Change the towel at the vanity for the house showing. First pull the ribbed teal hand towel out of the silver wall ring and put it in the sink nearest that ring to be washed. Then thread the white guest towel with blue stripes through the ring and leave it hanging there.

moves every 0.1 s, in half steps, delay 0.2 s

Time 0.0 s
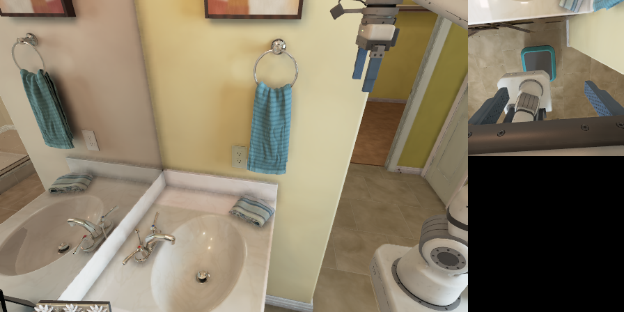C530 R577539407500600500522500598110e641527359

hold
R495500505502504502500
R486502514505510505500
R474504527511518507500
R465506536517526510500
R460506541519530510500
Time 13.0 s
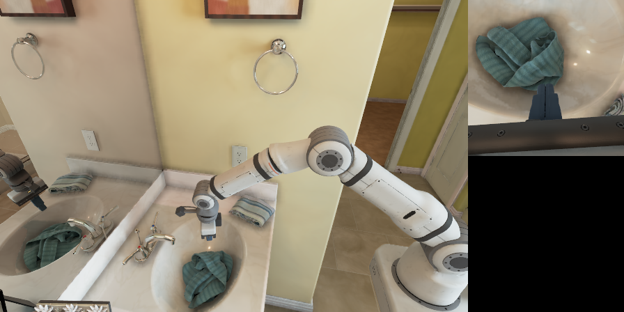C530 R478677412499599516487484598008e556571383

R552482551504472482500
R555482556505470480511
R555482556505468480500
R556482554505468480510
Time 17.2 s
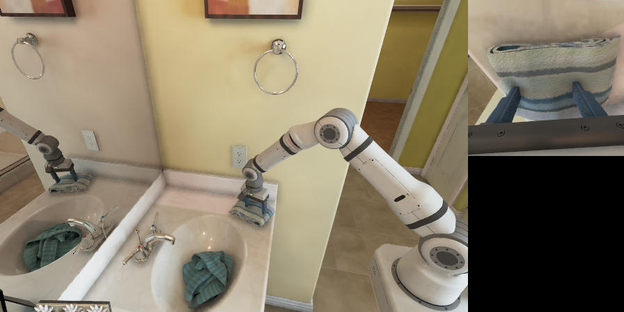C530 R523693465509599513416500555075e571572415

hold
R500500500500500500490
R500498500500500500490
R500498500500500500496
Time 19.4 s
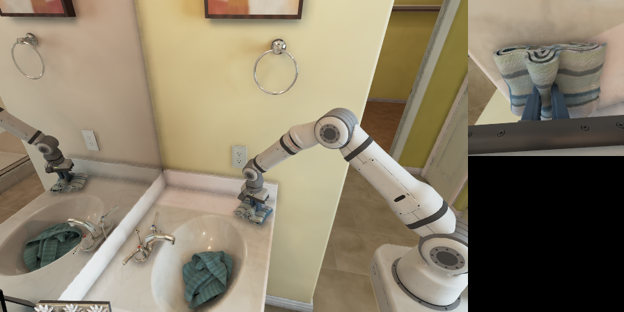C530 R523693465509599513416500555012e571572415

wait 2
R500500500500500500513
hold
R500500500
R500500500500500500497
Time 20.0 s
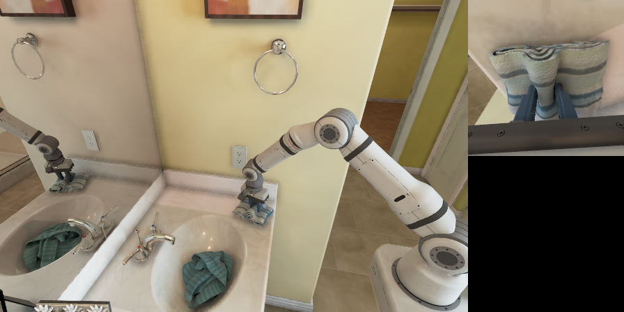C530 R523693465509599513416500555025e571572415

hold
R500500500500500500509
hold
hold
R500498500
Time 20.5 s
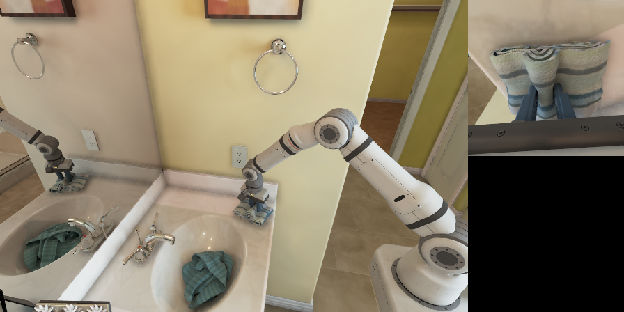C530 R523693465509599513416500555024e571572415

R500492500
R500488500
R500486500
R500488500
hold
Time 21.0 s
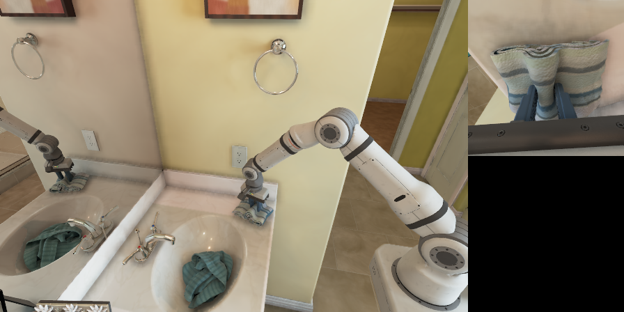C530 R523691465509599513416500555024e572571415

hold
R502500500500500500490
R502500500500500500490
R500498500500500500490
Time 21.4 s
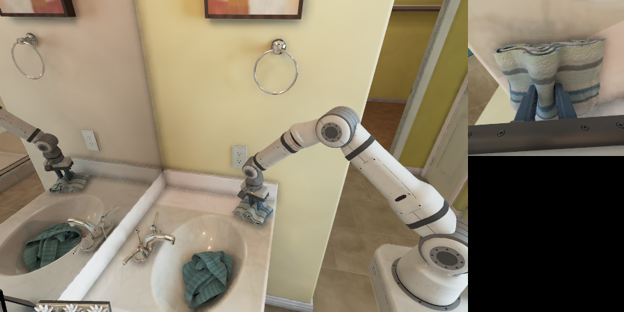C530 R524690465509599513416500555024e572570414

R500500500500500500490
R500500500500500500492
R500500500500500500492
R500498500502500500494
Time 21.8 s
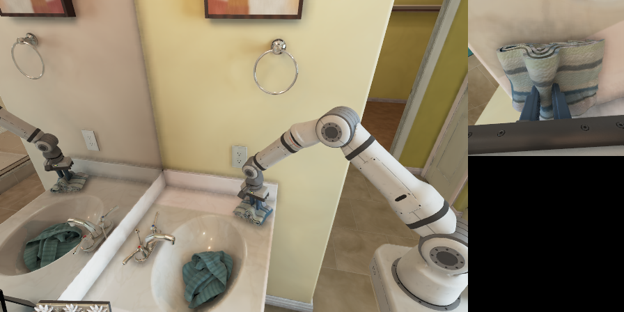C530 R523690465509599513416500555013e572570415

R500500500502500500494
R500500500500500500494
hold
hold
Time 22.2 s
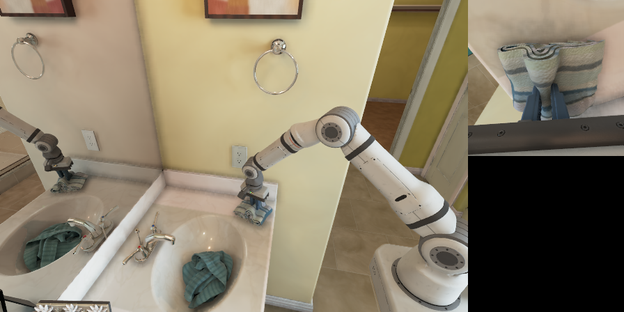C530 R523690465509599513416501555012e572570414

R502498500502500502522
hold
hold
hold
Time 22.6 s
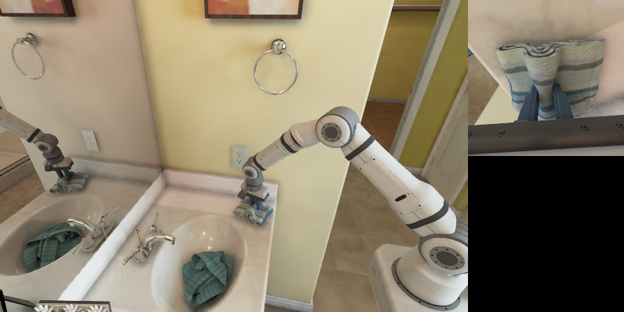C530 R524690465508599513416500555029e572570414

hold
R500496498
R500492500
R500488500
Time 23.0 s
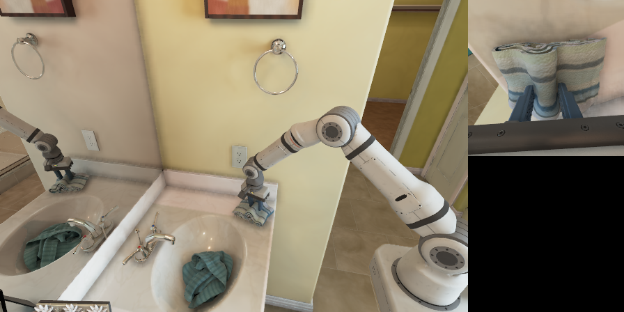C530 R524690465508599513416500555034e572570414

R500488500
hold
hold
R500500500500500500466
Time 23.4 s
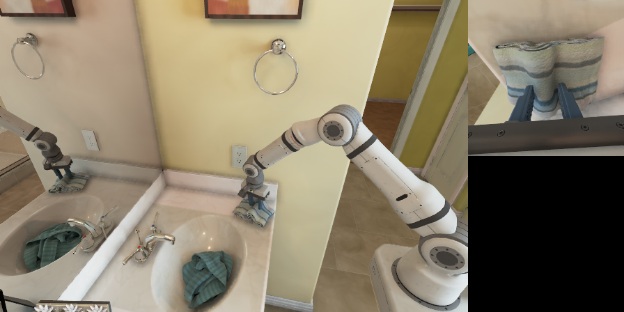C530 R524688465508599513416499555034e573569414

hold
R500498500
hold
hold
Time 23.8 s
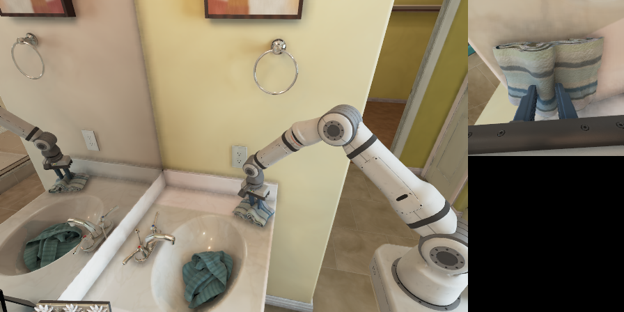C530 R524688465508599513416500555017e573569414

hold
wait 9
R500498500
R500488500
R500474498
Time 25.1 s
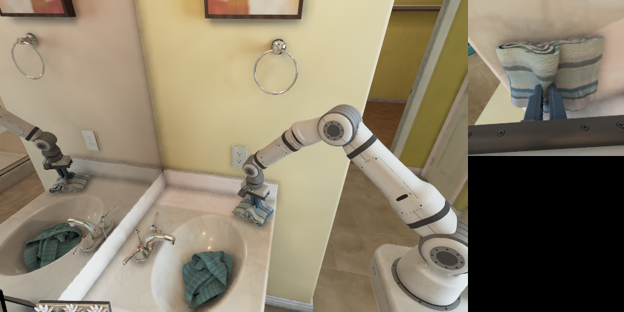C530 R524688465508599513416500555008e573569414

R499460496
R499454494
R499458496
R501468496
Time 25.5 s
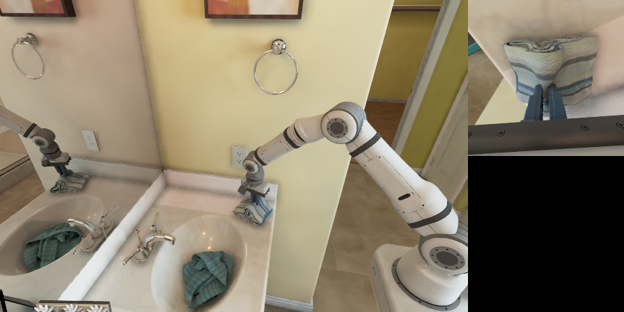C530 R523681465508599513416500555008e575565412

R500482498
hold
hold
hold
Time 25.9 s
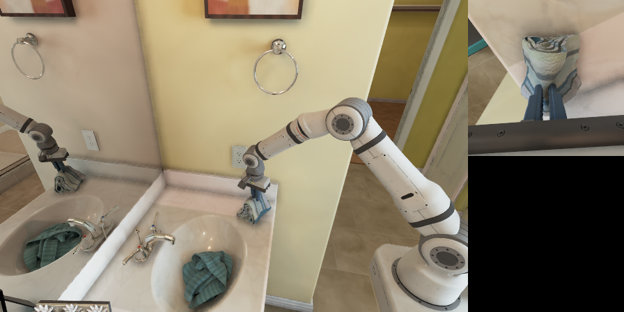C530 R523676464508599513416500555008e576563410

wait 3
R497482496
R493464491
R490440487
R488426482
R488414480502502502500
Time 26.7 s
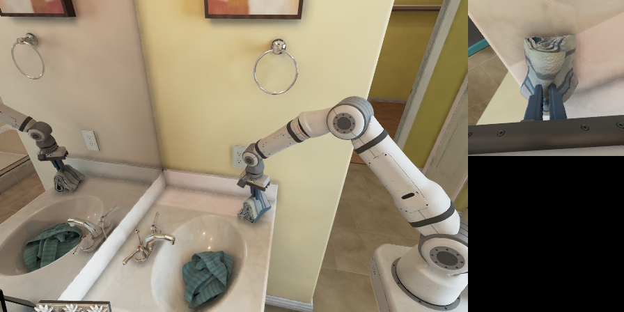C530 R522672463508599513416500555008e578560408

R490410481503506506500
R492406483505512511500
R494402485508516515500
R494400487512520520500
